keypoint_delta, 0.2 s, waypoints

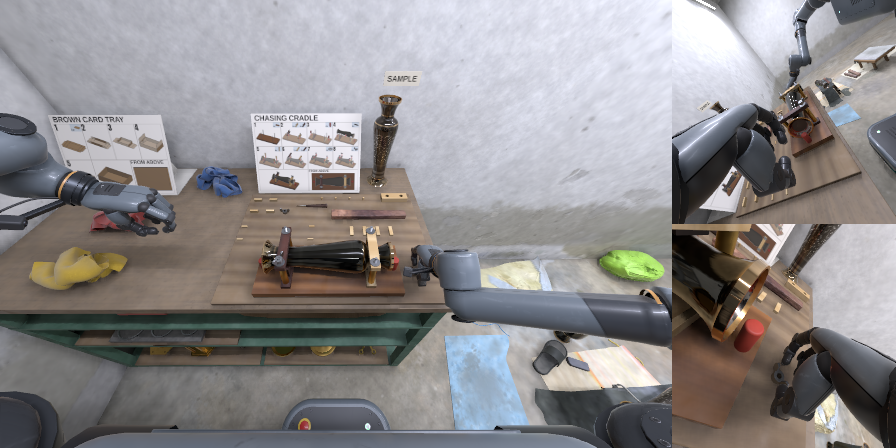R 240 576 345, 0 100 1, 14 -1 99, 17, tips 17 23 107, 26 69 109, 6 44 75, -13 40 67. L -382 376 328, 25 97 3, -95 26 -15, 8, tips 18 -29 107, 25 -64 109, 6 -44 75, -13 -40 67. Base. Head 0 47. Camera 601, 0 73 68, 100 0 0

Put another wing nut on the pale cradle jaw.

R499508499500500505499500496t500500500i500500500m500500500r500500500 L500500500504499500496501499t500500500i500500500m500500500r500500500
